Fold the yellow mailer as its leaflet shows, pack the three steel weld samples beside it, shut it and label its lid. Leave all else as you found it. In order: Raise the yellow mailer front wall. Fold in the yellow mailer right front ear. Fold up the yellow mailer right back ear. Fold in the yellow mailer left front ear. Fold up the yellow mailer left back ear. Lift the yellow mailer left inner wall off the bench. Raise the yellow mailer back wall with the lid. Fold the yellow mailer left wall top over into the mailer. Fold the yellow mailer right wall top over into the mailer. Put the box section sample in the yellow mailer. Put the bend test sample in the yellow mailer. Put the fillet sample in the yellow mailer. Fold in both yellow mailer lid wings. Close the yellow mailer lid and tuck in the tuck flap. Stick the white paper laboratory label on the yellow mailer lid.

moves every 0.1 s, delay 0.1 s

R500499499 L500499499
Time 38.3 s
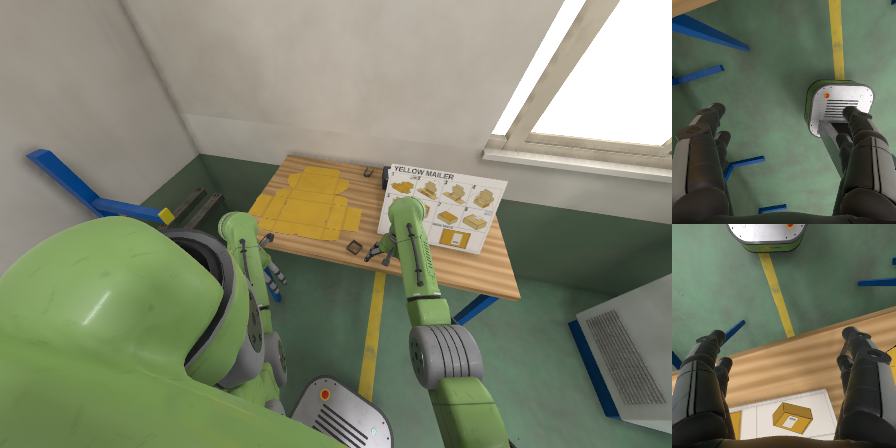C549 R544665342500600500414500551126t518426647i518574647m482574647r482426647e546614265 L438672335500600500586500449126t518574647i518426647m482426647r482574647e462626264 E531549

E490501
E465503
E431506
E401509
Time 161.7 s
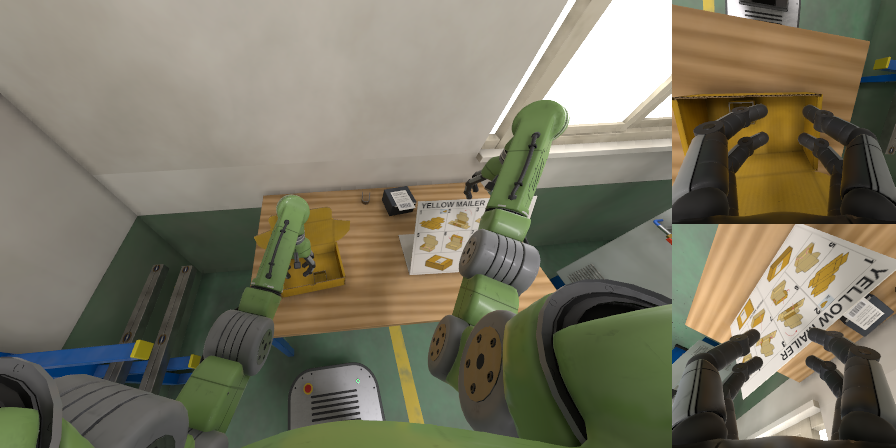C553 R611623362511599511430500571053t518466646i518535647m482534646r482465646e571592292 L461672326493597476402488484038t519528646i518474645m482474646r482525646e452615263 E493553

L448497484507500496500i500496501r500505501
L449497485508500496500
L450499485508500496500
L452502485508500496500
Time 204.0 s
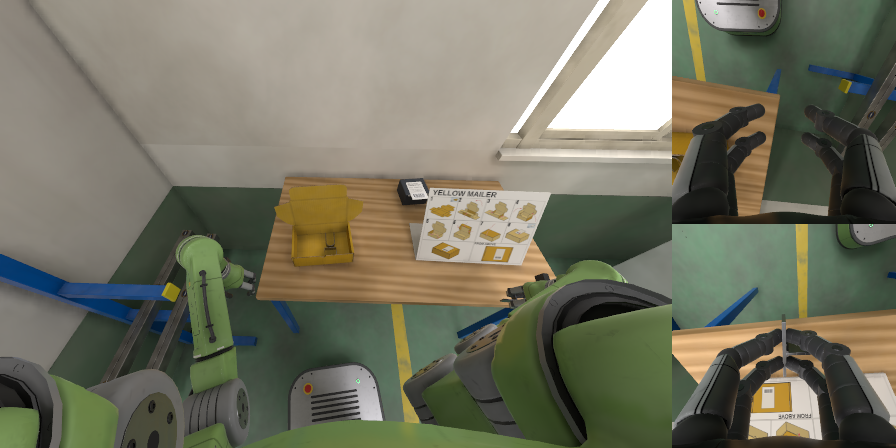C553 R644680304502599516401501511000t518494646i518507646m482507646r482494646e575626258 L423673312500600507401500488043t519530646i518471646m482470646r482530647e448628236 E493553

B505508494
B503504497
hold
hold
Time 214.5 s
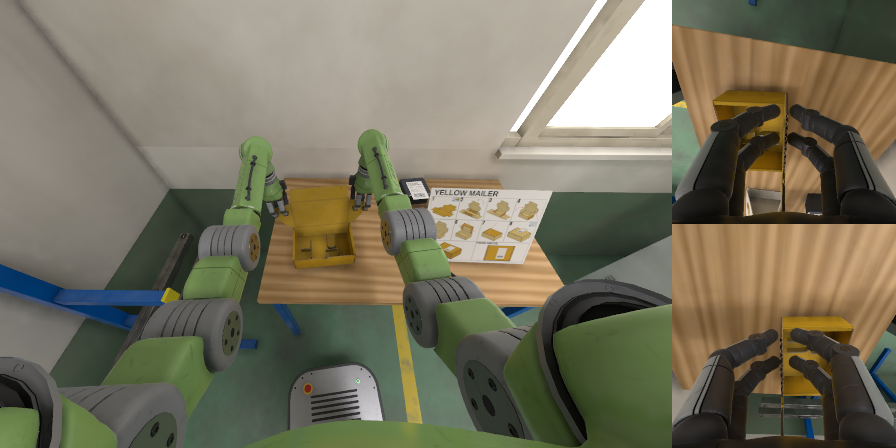C553 R521660389490599497513498401011t518487646i518514646m482513646r482487647e537599314 L449660381511599499489502599002t519510645i518492644m482492644r482508644e445600304 E493553

Rt500501500i500499500m500499500r500502500 L500498498t500497499i500505498m500505498r500494498
Rt500504499i500495499m500495498r500506498 Lt500501501i500497502m500498502r500503502
Rt500504499i500494498m500493497r500508496 Li500496502m500497502r500504502
Rt500507497i500490495m500489495r500512494 Lt500499500i500502500m500502500r500497500
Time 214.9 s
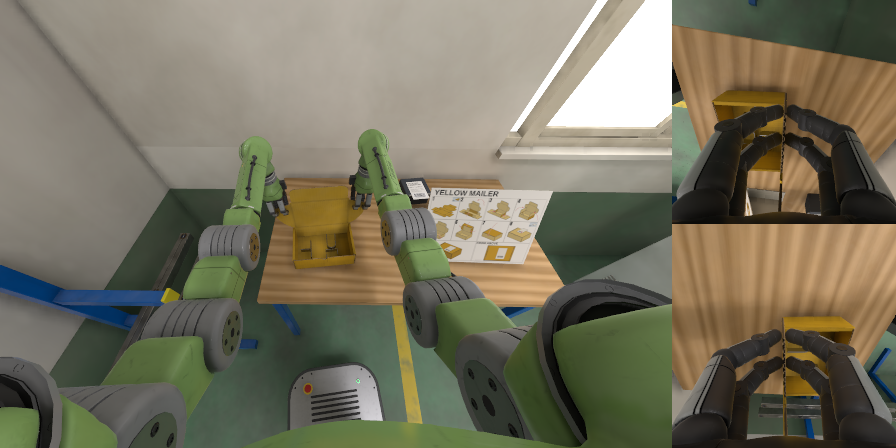C553 R521660389490599497512498401002t518491645i518509645m482508645r482492645e537599313 L449660381511599499489502599003t519510646i518491645m482490646r482509646e446600304 E493553

R500499498500502500500t500513493i500480489m500479488r500522487 L500499497500498500500t500486493i500520490m500520490r500480490
R500498496500506500500t500520488i500470481m500469480r500532479 L500499496500494500500t500477487i500533480m500533480r500467479
R500498492501517500500t500520488m500469479r500532479 L501499492500484500500t500499500i500502500m500503499r500497499e501510493
R500498487501528500500 L503498488501472501500t500490496i500515493m500517492r500484492e502518489
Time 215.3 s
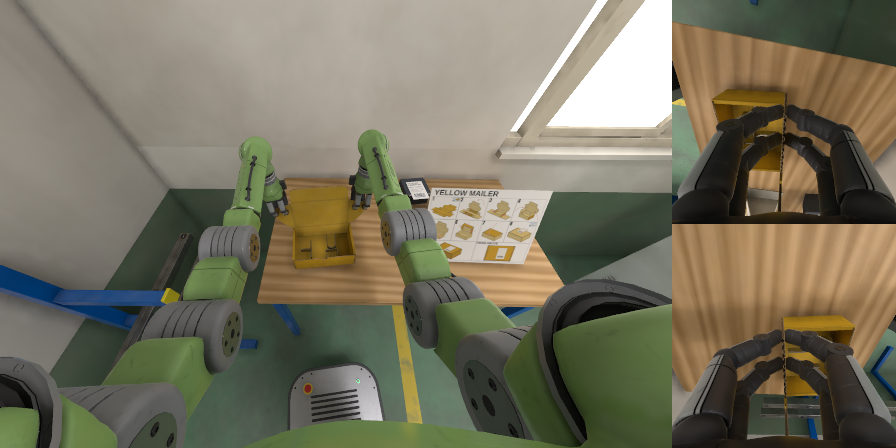C553 R521660388490599497506498400000t518493644i518506643m482506644r482493644e537600311 L449660381511599500483502598000t519507645i518494644m482493645r482506645e446602302 E493553

R498499484501537500500e499514481 L506499485501464501500t500480489i500528483m500529482r500471482e504519483
R496498483502542500500 L508499483502459500500t500475485i500532478m500534477r500466477
R493499482502545500500i500473482r500530480 L510500484502456500500
R490500483502546501500 L512501486502455500500i500530479
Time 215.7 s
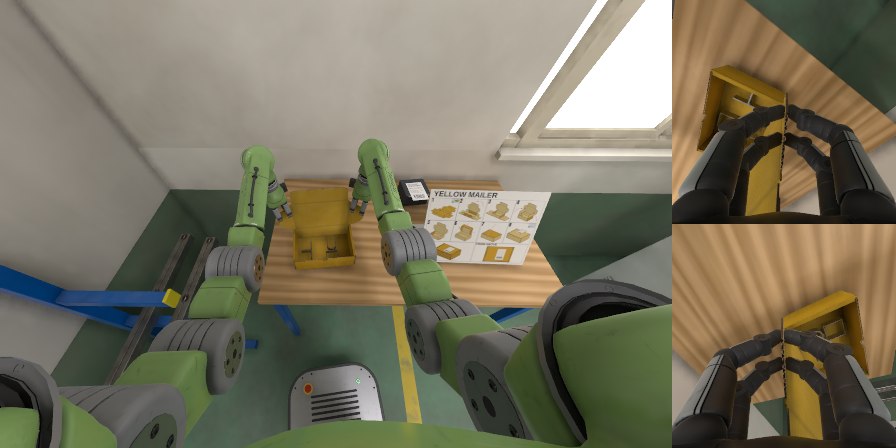C553 R520661383491599506453501412000t518493644i518505643m482506644r482494644e537609301 L451661376508599507435500576000t519508645i518495644m482493645r482505645e448613293 E493553

R488501485502546502500 L514501488503455499500r500468478
R487501487503545502500 L515501489503456498500
R486501488503544503500 L515501491504457498500
R486501489505541503500 L515502492505460498500
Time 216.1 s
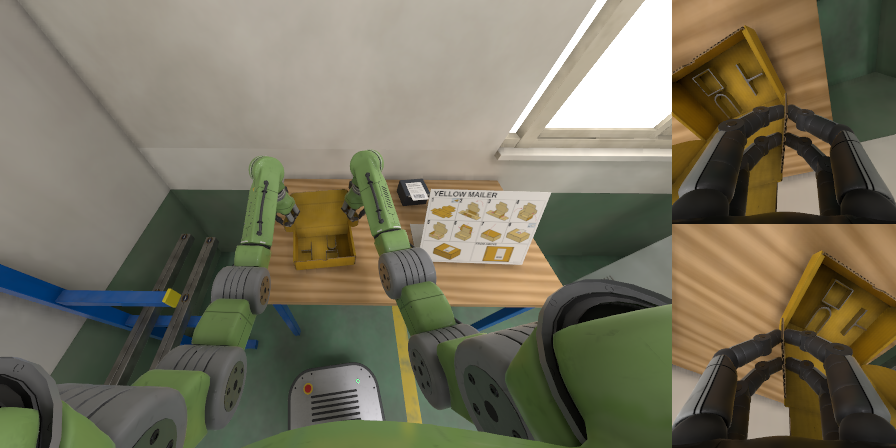C553 R516662377495599515409502459000t518493644i518505643m482506644r482494644e535612292 L456662371502599515402499521000t519508645i518495644m482493645r482506645e452617286 E493553

R489503487508533504500 L513503490509468497500
R492505485512523505500 L510505487513477498500
R495507483515513504500 L507508484515487499500
R498508482517505503500 L504509483517494500500
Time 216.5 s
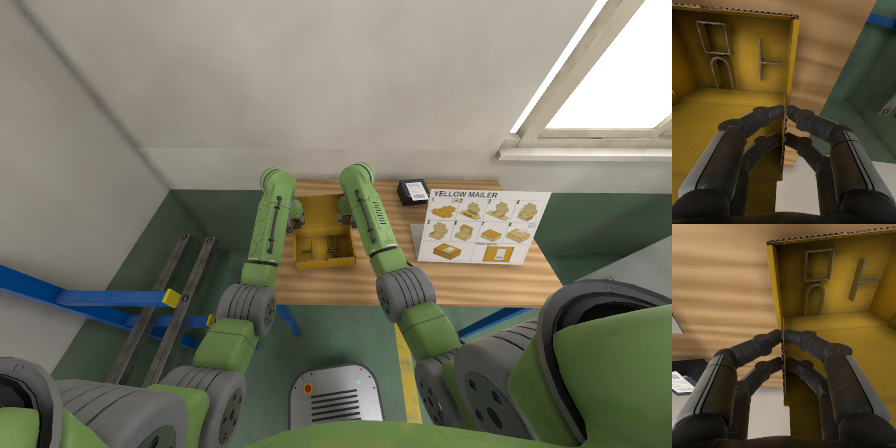C553 R512663373498597526400499499000t518493644i518505643m482506644r482493644e535616283 L460663368497597526402501482000t519508645i518495644m482493645r482506645e454622277 E493553

R500511482518500502500 L502511482518499501500
R501513483519498502500 L501514482519502503500
R501516483521498501500 L501517483520503504500
R501518483522498501500 L501518483521503504500
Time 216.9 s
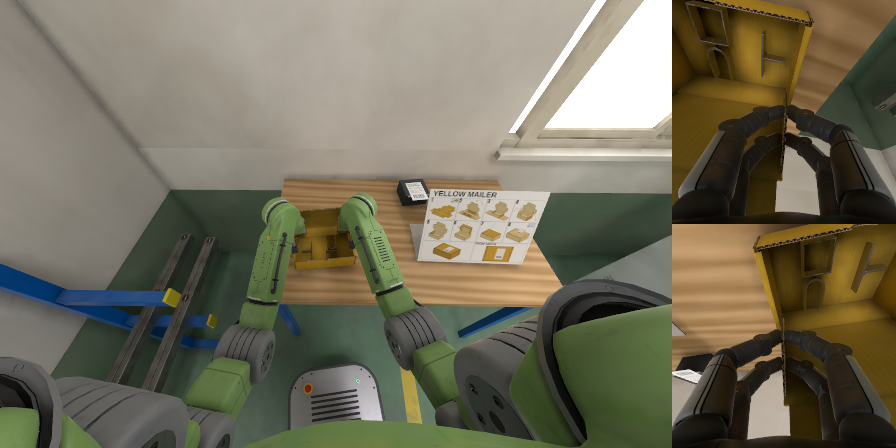C553 R512667368496587549400495502000t518493644i518505643m482506644r482493644e539627265 L461667363494587548403505478000t519507645i518495644m482493645r482506645e453633259 E493553

R502517485520497500500 L501518485520503504500
R502516487519497500500 L501517487519503504500
R501516489518497500500 L500517489518502504500
R501516491517498500500 L500517490516502503500
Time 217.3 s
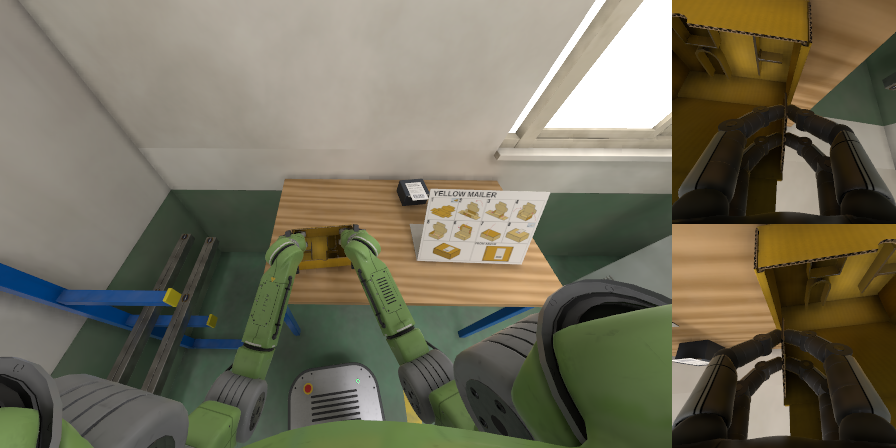C553 R513674363494570571400494498000t518493644i518506643m482506644r482493644e546634247 L461673358492570571402506483000t519507645i518495644m482493645r482506645e450641239 E493553

R500510494511498499500 L500512493511502502500
R499504497
hold
R499500499501500500500
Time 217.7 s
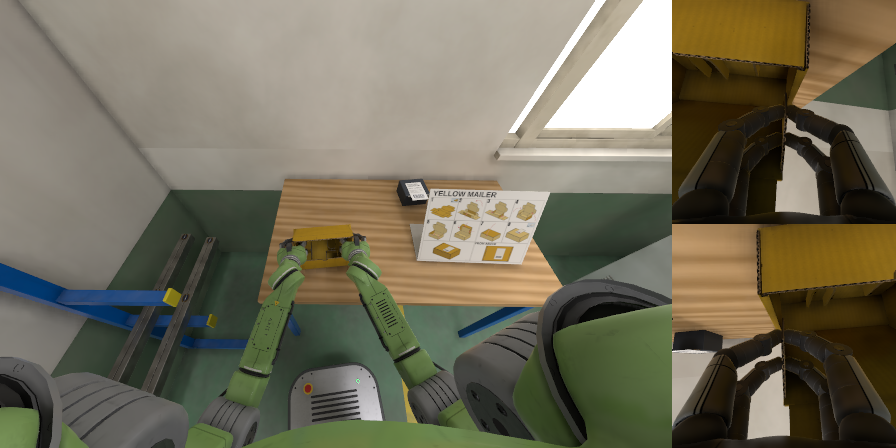C553 R513678361493558581400495495000t518493644i518506643m482506644r482493644e549637240 L461677356492558581401506486000t519507645i518495644m482493645r482506645e448643230 E493553

hold
hold
hold
Re500504500
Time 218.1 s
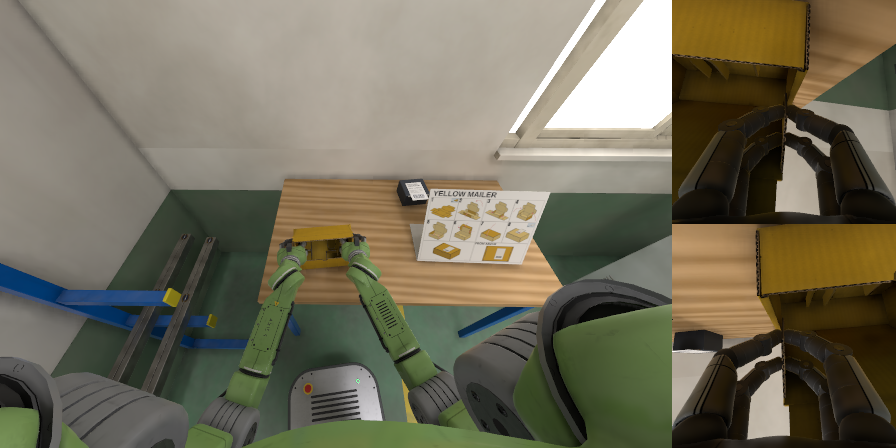C553 R513678360493558581400495495000t518493644i518506643m482506644r482493644e549637239 L461678355492558581401506486000t519507645i518495644m482493645r482506645e448643230 E493553

Re500510500 Le500502500
Re500513500 Le500500500
hold
hold
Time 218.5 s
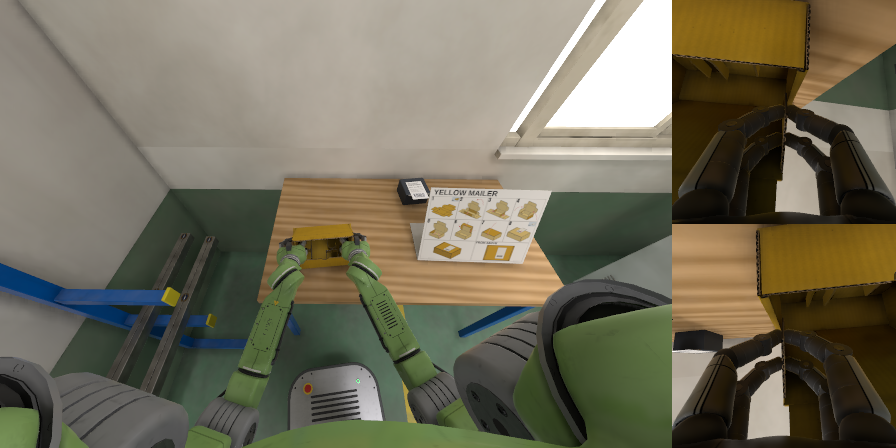C553 R513676360493558581400495495000t518493644i518506643m482506644r482493644e549639239 L461676355492558581401506486000t519507645i518495644m482493645r482506645e448641230 E493553

Ri500473483r500531479
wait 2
R500499499500499499500t500513493i500483491m500480489r500520489
Rt500502499i500497499m500496499r500504499
R500500499500499499500t500499500i500501500m500501500r500499500
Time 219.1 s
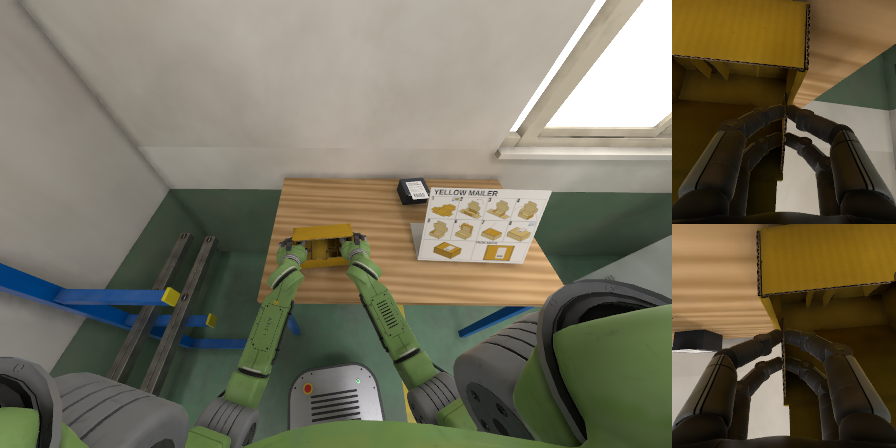C553 R514676360493558581400495495000t518492644i518506644m482506644r482493645e549639239 L461676355492558581401506486000t519507645i518495644m482493645r482506645e448641230 E493553

Rt500499500i500501500m500501500r500499500
Rt500499499i500502499m500502499r500499499
Rt500498499m500502499r500499499
Rt500494500i500507501m500507501r500493500
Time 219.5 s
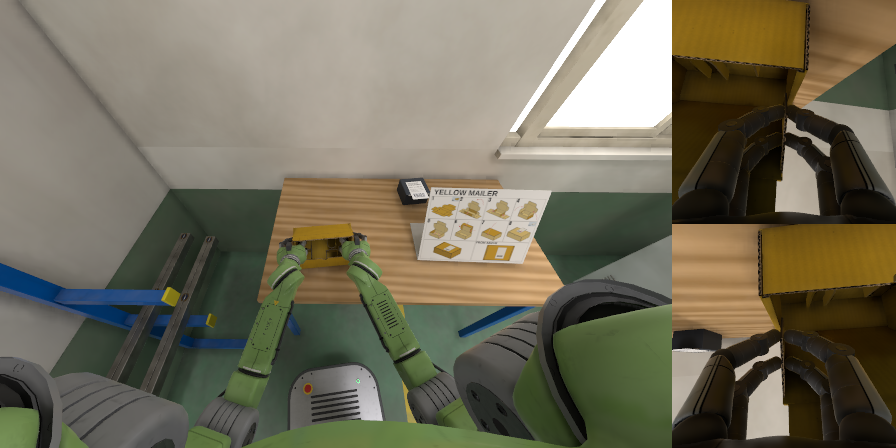C553 R514676361493558581400496494003t518489644i518508643m482508644r482490645e549639239 L461676356492558581401506486000t519507645i518495644m482493645r482506645e448642230 E493553

Rt500492502i500508503m500509502r500491501
R500499499t500491502i500508503r500491502
Rt500493502i500508502m500507502
Rt500497501m500505501
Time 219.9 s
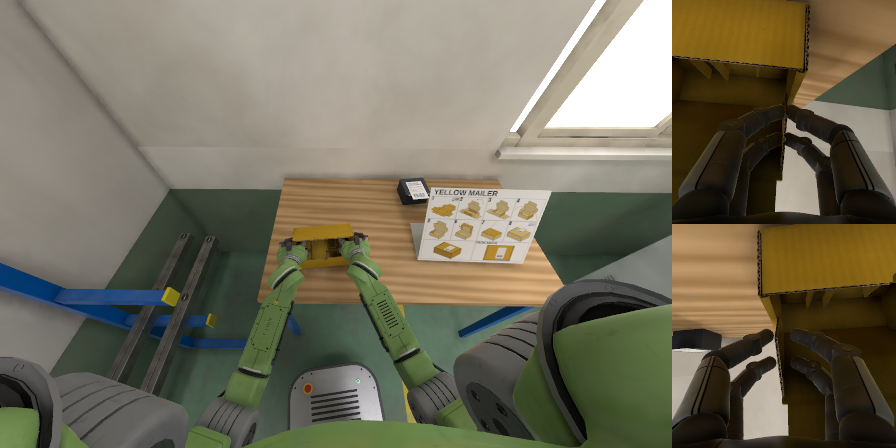C553 R513676361493558581400496494022t518479646i518517646m482517646r482481646e549639239 L461676356492558581401506486000t519508645i518495644m482493645r482506645e448642230 E493553

R501498497t500498500i500506500m500506500r500497500
R502490485501499499500i500504500m500504500r500497500
R507482473499499498500t500498500i500504500m500504500r500497500
R523483472490503497500t500495500i500506500m500506500r500494500
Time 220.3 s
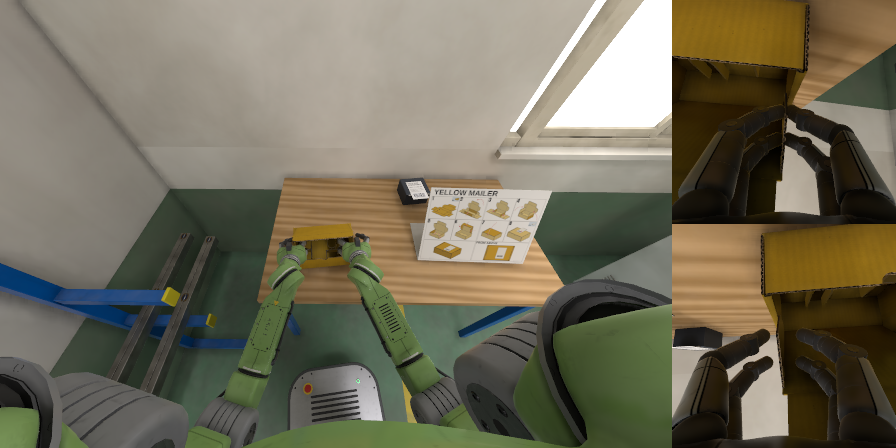C553 R515672355493558581400497493030t518477646i518523646m482522646r482478647e551638234 L461676355492558581401505486000t519508645i518495644m482493645r482506645e448642230 E493553

R537488477481508496500
R539491483476510495500m500504500
R533489487475510495500r500498500
R521484493479507496500
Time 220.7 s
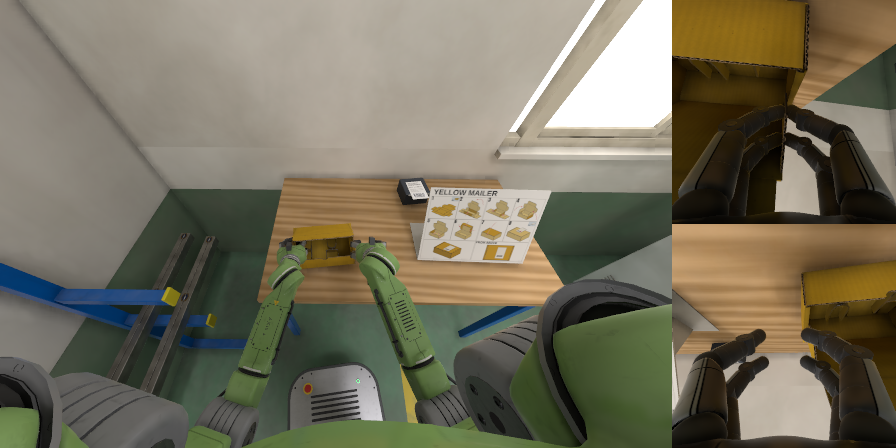C553 R528669347504577563400502503039t518473646i518527646m482527646r482473647e550634234 L461676356492558581401505486000t519508645i518495644m482493645r482506645e448642231 E493553

R509478498486504498500
R500466502493501500500
R494455504499499502500
R490450506502497504500
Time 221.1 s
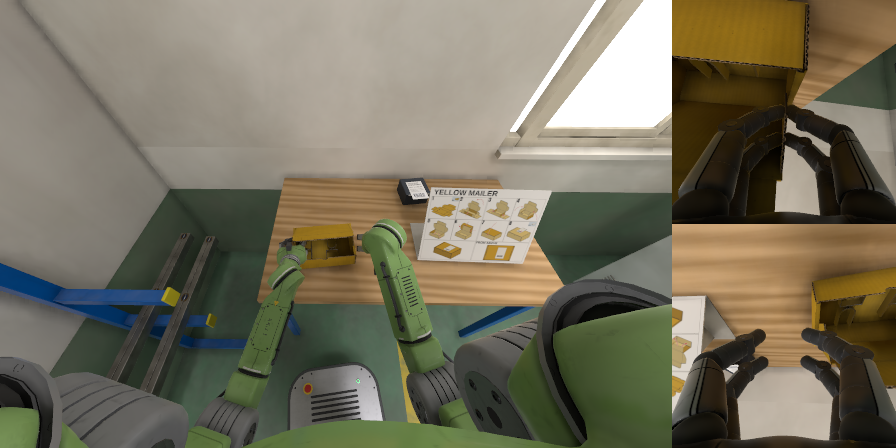C553 R531656346507586550400504507039t518472646i518527646m482528646r482472647e546628245 L461676355492558581401505486000t519508645i518495644m482493645r482506645e448642230 E493553

R487453506502497504500
R482466505498496503500
R476484503493495502500
R463500501486494500500
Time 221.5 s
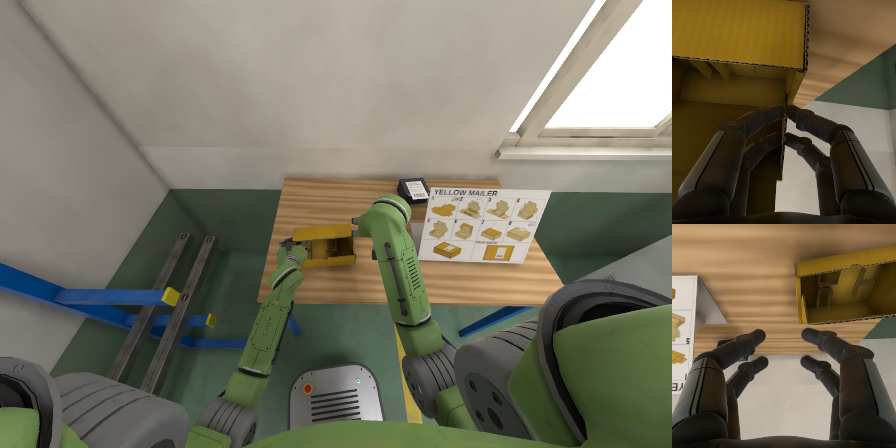C553 R524642348500587550400500502039t518472646i518527646m482528646r482472647e545624251 L461676356492558581401505486000t519508645i518495644m482493645r482506645e448642230 E493553

R452510499481493499500 Lt500481490i500523486m500526485r500475485
R450514498481493499500 L500500499500500501500t500493497i500509496m500510496r500491496
R456515497484494499500 L500500499500501501500t500501500i500499500m500499500r500501500
R466516496490496500500 L500500499500501501500t500501500m500499500
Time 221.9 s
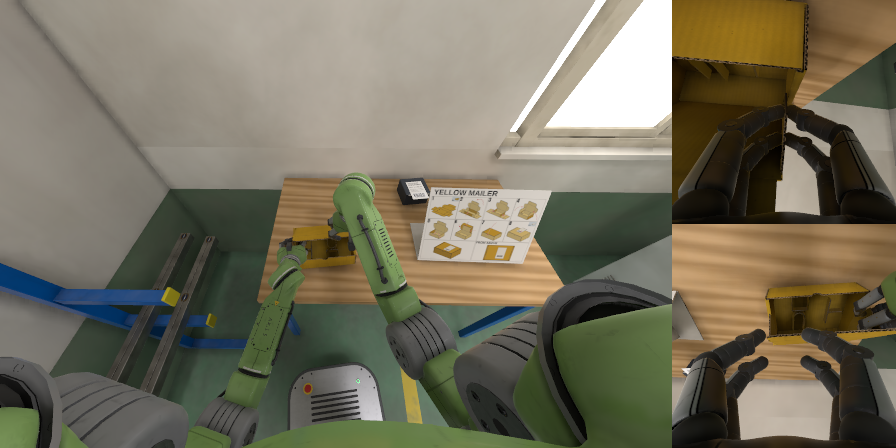C553 R504647347499597524400501492039t518472646i518527646m482528646r482472647e536615267 L462676355491558581401504486000t519509645i518494645m482492645r482507645e448642230 E493553

R476515496 Lt500499500i500501500m500501500r500499500
R488509497 Lt500499500i500501500m500501500r500499500
R497503498 Lt500503500i500497500m500497500r500503500
Lt500511500i500486501m500489500r500513500
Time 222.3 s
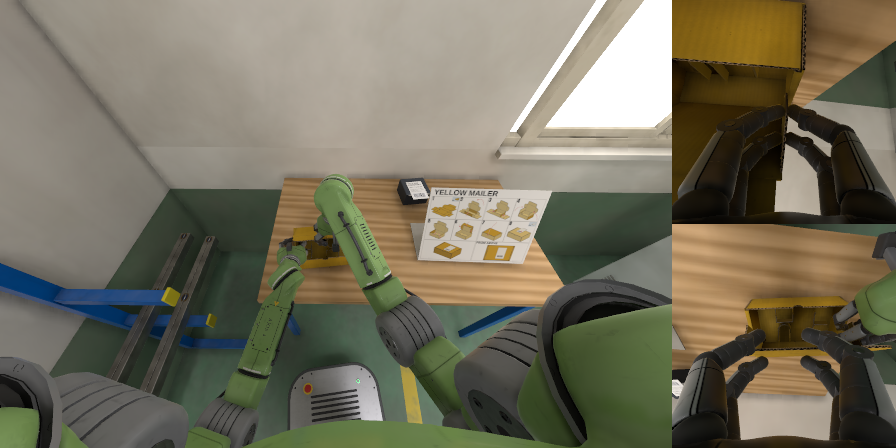C553 R497652346498598521400500490039t518472646i518527646m482528646r482472647e533615269 L461676355491558581401504487002t519511646i518493645m482491646r482508646e448641230 E493553

Lt500513500i500484501m500487500r500515500
Lt500509500i500489501m500491501r500511501
Lt500502501r500504501
hold
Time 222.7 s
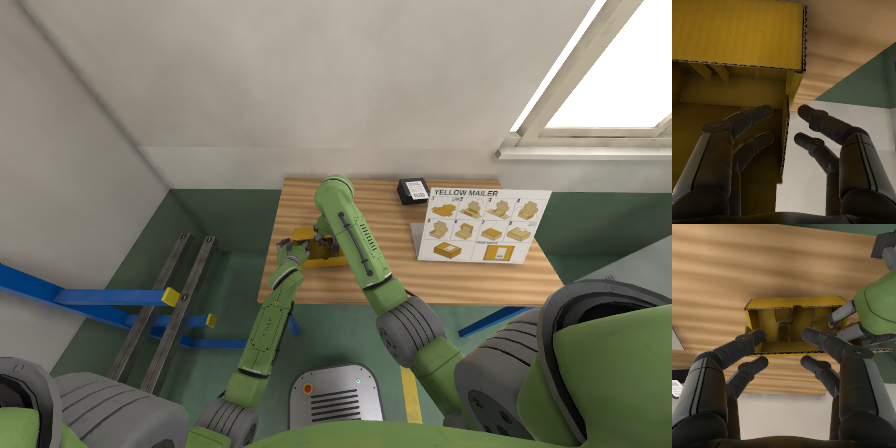C553 R497652346498598521400500490039t518472646i518527646m482528646r482472646e533615269 L461676355491558581401504487027t519522647i518479646m482479646r482521646e448642230 E493553

L501497497t500501500i500498500m500498500r500501500
Rr500499500 L502489485500501501500t500501500
L500482472498501502500t500502500i500497500m500497500r500503500
L486486464490497508500t500507500i500492500m500492500r500508500
L472495465481494513500t500512500i500487500m500487500r500513500
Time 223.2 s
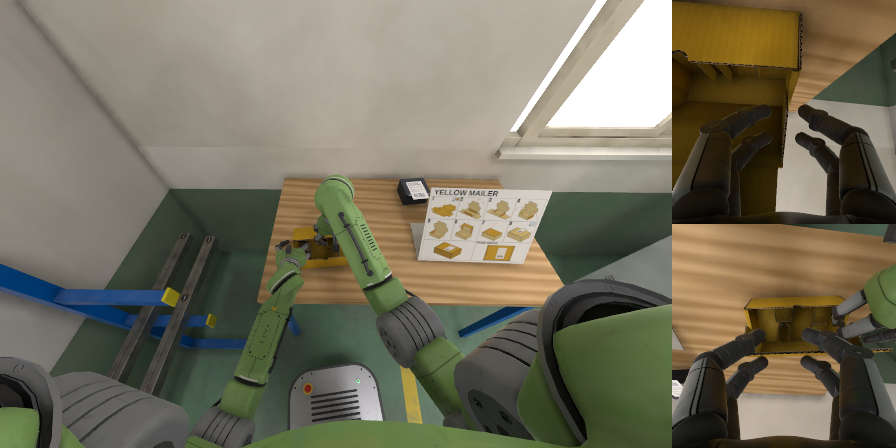C553 R497652346497598521400500490039t518472646i518527646m482528646r482472646e533615268 L461672347490560579401501487030t519523647i518477646m482477646r482523646e446640223 E493553

L467500475477494514500t500516500i500483500m500484500r500516500
L468502487478497511500t500514500i500485500m500485500r500515500
L469502504483503505500
R500501499 L470503519488508498500m500495500r500505500
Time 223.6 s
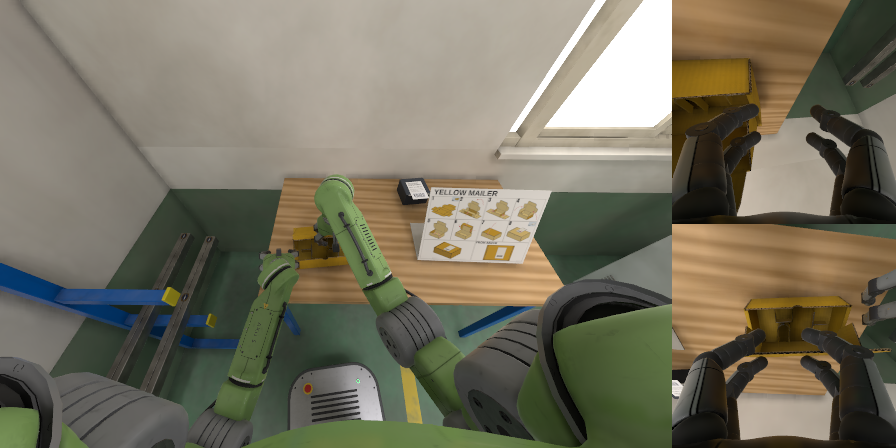C553 R497652346498598521400500490039t518472646i518527646m482528646r482472646e533615269 L447672339475577558403480485065t519541647i518460646m482460647r482540647e448638229 E493553

R499505493499500500500 L471502532491511494500
R498510486 L472500541493512493500
R497516482498500499500r500501500 L475500547493512493500
R496520482497500499500 L479501549493511494500
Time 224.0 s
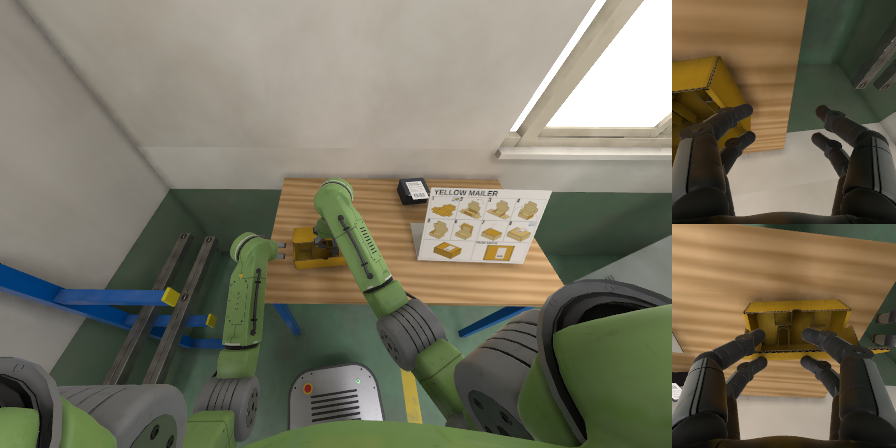C553 R496655343498598520400500490039t518472646i518527646m482528646r482471646e534616266 L436674353491586551401487503070t519543647i518457646m482457647r482543647e447635249 E493553

R494525481496500500500 L486502548493508495500
R493529481495500500500 L493503546492503496500
R493531483495500500500 L504505547492497498500
R493531485495500500500r500502500 L515507549492492500500
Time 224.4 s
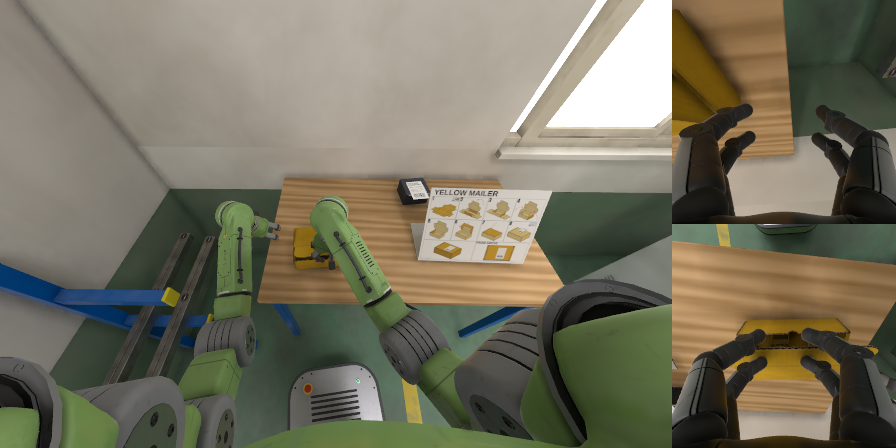C553 R494665335499599514400500490039t518472646i518527646m482528646r482471646e535620262 L431676373501591541401496513070t519543647i518457646m482457647r482543647e442626275 E493553

R494530488496500500500 L524508547492489501500
R495527491497500500500 L530508541492488502500
R495522494497500500500 L535508527493490501500
R496516496 L540508514495492499500
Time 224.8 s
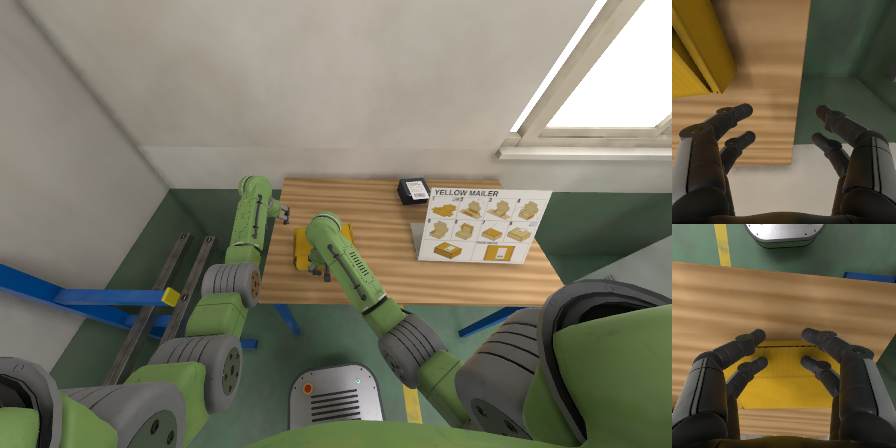C553 R491678331500600509400501490039t518472646i518527646m482528646r482472646e535623261 L440680391495596528400496499070t519543647i518457646m482457647r482543647e447610298 E493553

R498508497499500501500 L548508506497495497500
L554506503499497496500
L555506501500498495500
L551507499500498495500
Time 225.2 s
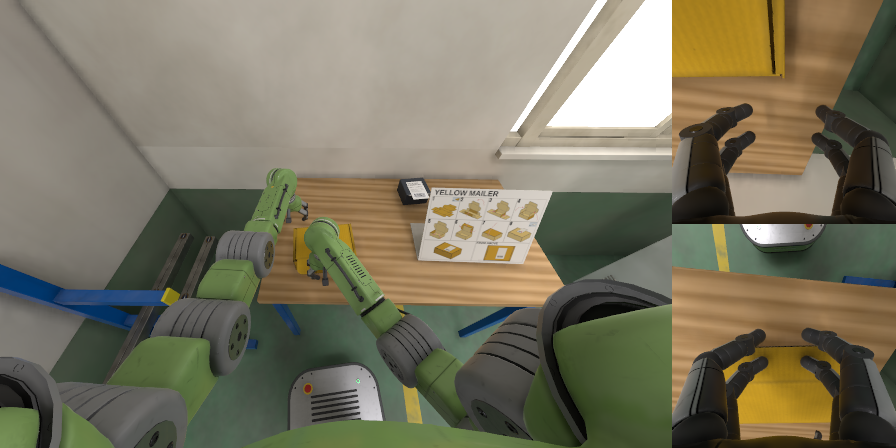C553 R490681330499600507400500490039t518472646i518527646m482528646r482472646e535623261 L457683394497597524400499493070t519543647i518457646m482457647r482543647e454604304 E493553

Rr500501500 L540507497499498496500
Rr500500501 L528507495499499497500
L517506491
Rr500499501 L510506487
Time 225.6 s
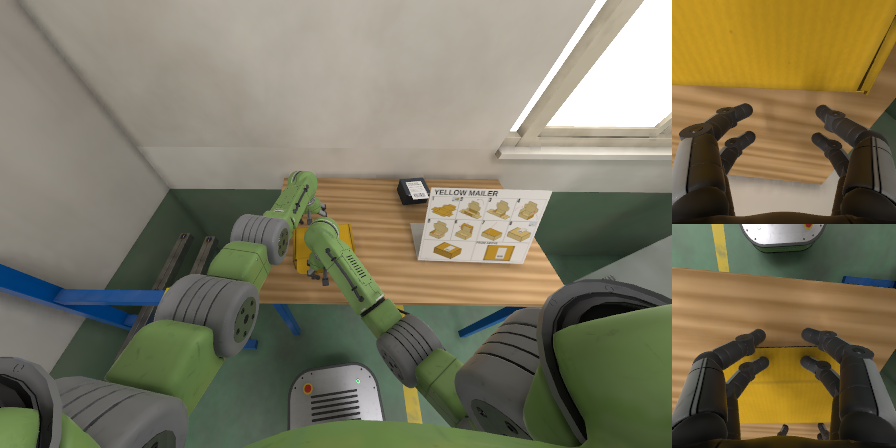C553 R490681330499600507400500490039t518472646i518527646m482528646r482473646e534623262 L475686394502597523401504490070t519543647i518457646m482457647r482543647e461597308 E493553

L505503489500500499500
L502500494
R500500499r500499500
hold
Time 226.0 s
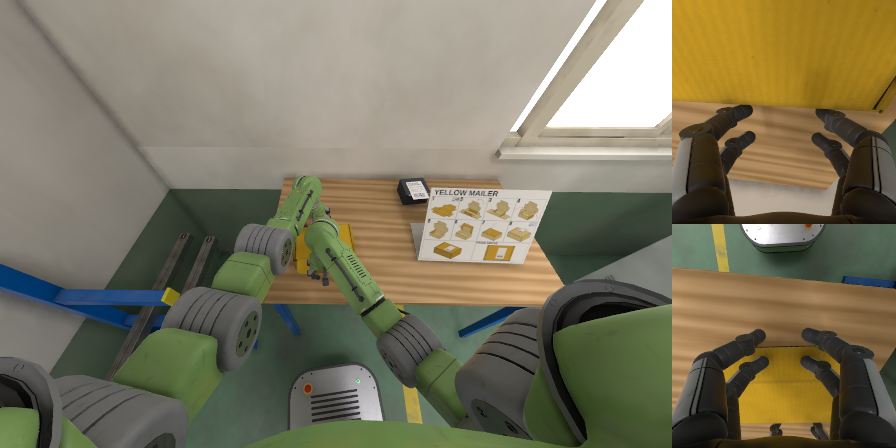C553 R490681330499600507400500490039t518472646i518527646m482528646r482473647e534623262 L478688391503597523401505490070t519543647i518457646m482457647r482543647e463602305 E493553

Rr500498499
hold
Rr500498500
hold
hold
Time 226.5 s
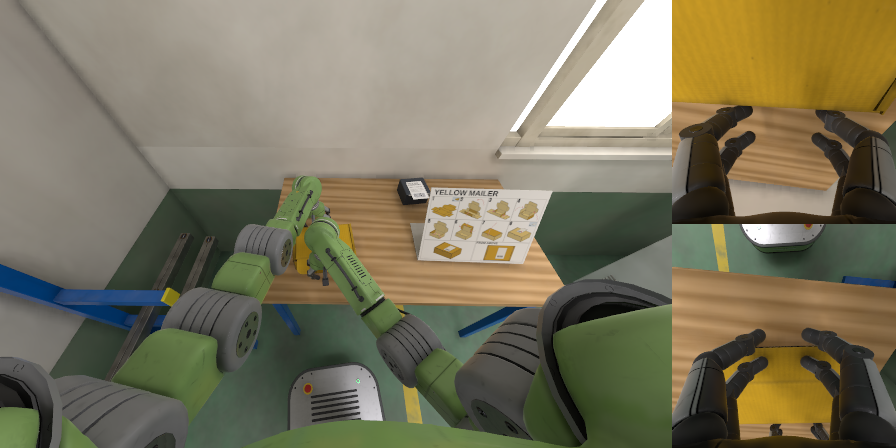C553 R490681330499600507400500490039t518472646i518527646m482528646r482472647e534623262 L478688391503597523401505490070t519543647i518457646m482457647r482543647e462602305 E493553

hold
hold
R501501499
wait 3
Le500489503
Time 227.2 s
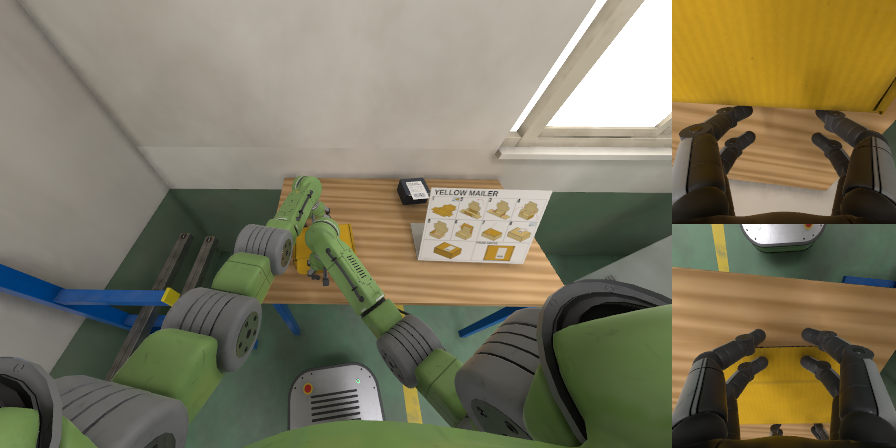C553 R490681330499600507400500490039t518472646i518527646m482528646r482472646e534623262 L478688391503597523401505490070t519543647i518457646m482457647r482543647e462602305 E493553

hold
Re499510503 Le500494501
hold
R500502499
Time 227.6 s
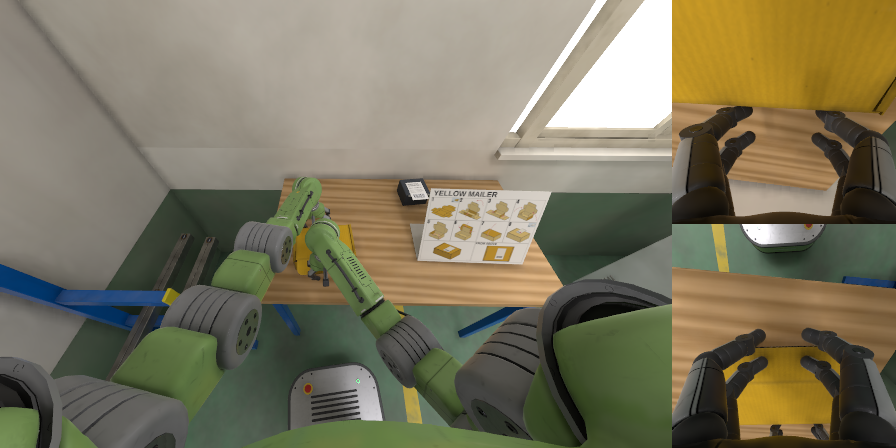C553 R490682330499600507400500490039t518472646i518527646m482528646r482472647e534627262 L478689391503597523401505490070t519543647i518457646m482457647r482543647e462601306 E493553

R500511498
R500518497
R500519499
R500518501
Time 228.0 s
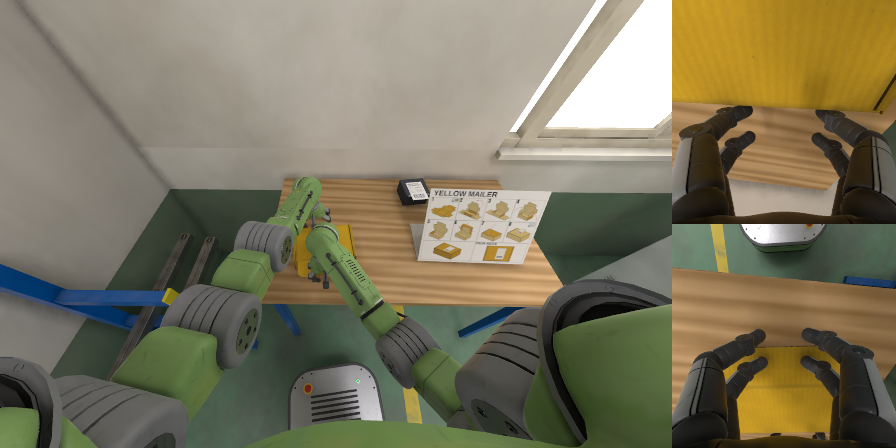C553 R490688330499600508400500490039t518472646i518527646m482528646r482471646e534628262 L478689391503597523401505490070t519543647i518457646m482457647r482543647e463600306 E493553

R500518502r500500501
R500517503m500501501 L499499499
R500513502
R500509499
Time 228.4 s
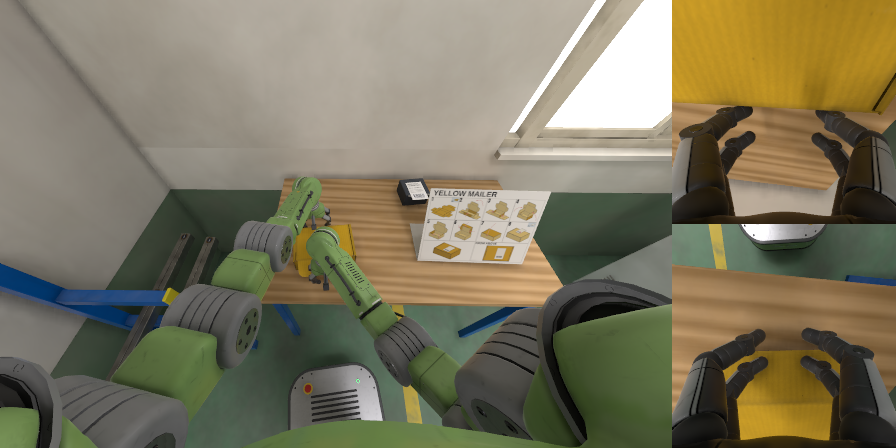C553 R490693332499600508400500490039t518472646i518527646m482527646r482472646e534630263 L478689391503597523401505490070t519543647i518457646m482457647r482543647e462600306 E493553

R501506494
R502507491
R501509491r500499501
R501512491
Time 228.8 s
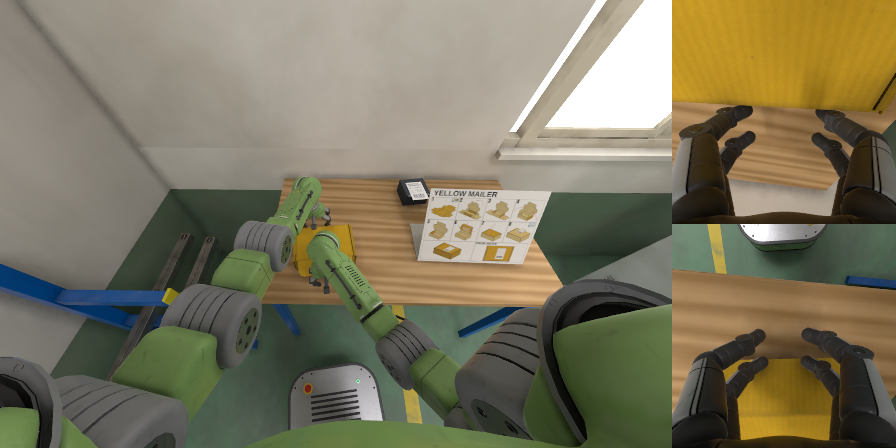C553 R490696329499600508400500490039t518472646i518527646m482528647r482472647e535631261 L478689391503597523401505490070t519543647i518457646m482457647r482543647e462600306 E493553

R500511495
R500507499
R500502500
R499499502
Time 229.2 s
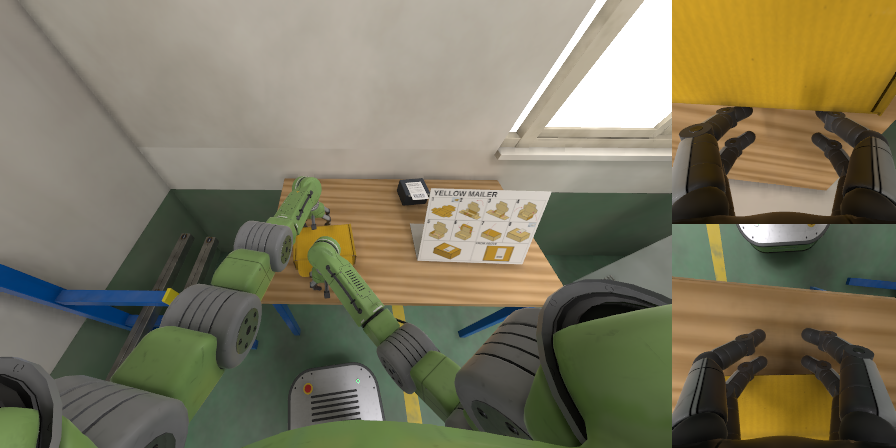C553 R491700328499600507400500490039t518472646i518527646m482528647r482471647e535632260 L478689391503597523401505490070t519543647i518457646m482457647r482543647e462600306 E493553

R499495505r500501499
R499492508
R498489511
R498485514
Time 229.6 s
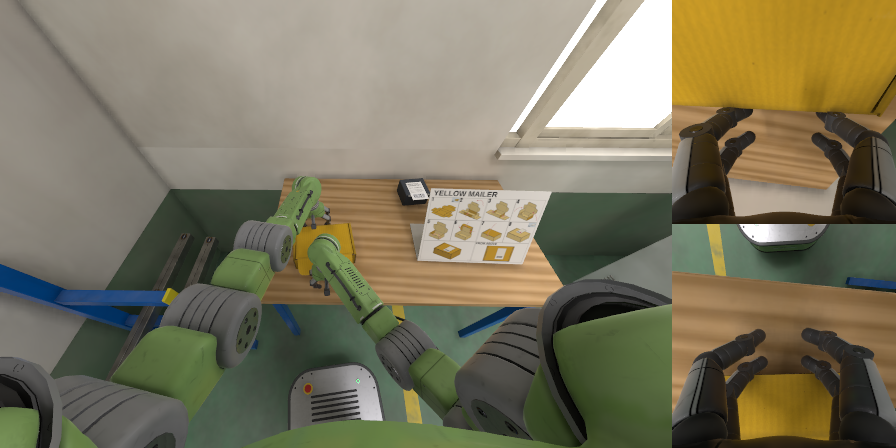C553 R490698330499600507401500490039t518472646i518527646m482528647r482472647e534631262 L478689392503597523401505490070t518543647i518457646m482457647r482543647e462600306 E493553

R498480515
R498476515
R498473515 Li500500501
R498475516r500501500
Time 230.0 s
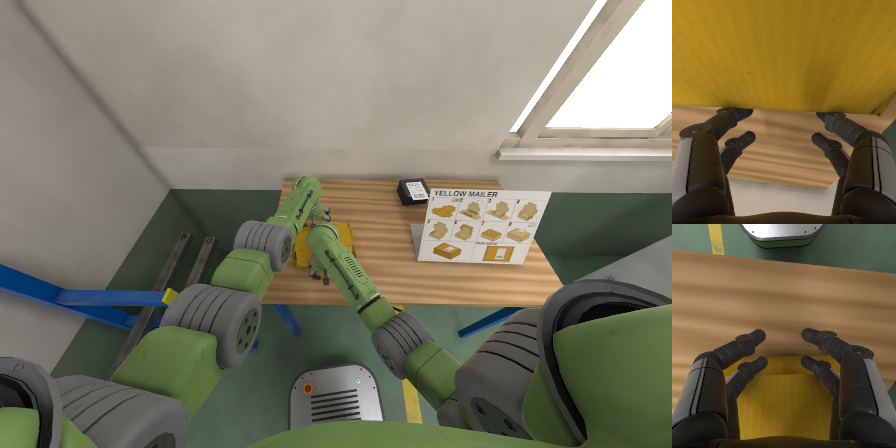C553 R490689336499600507400500490039t518472646i518527646m482528647r482472647e532628266 L478689392503597523401505490070t518543647i518457646m482457647r482543647e462600306 E493553

R498481519
R498488518 L500500496500500500500
R498494511
R500496500m500500499
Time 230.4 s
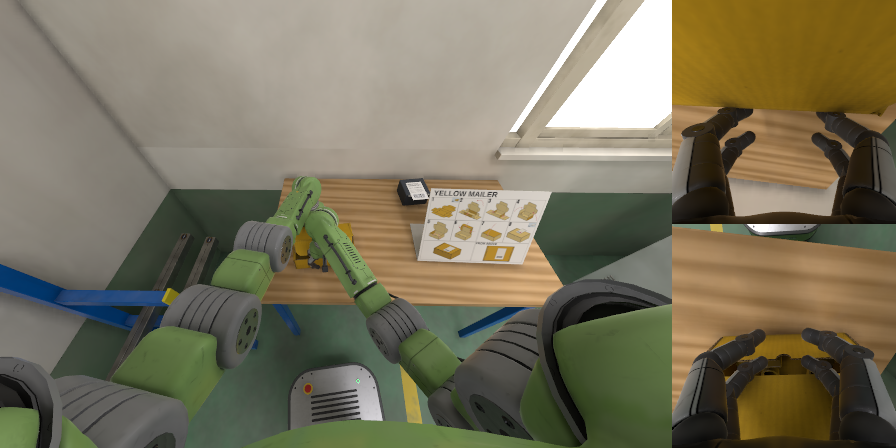C553 R489684342499600507400500490039t518472646i518527646m482528647r482472647e530625271 L478689392503597523401505490070t518543647i518457647m482457647r482543647e462600305 E493553

R501492487 Li500500499
R502486478 Lt500499499
R502481475
R502478476
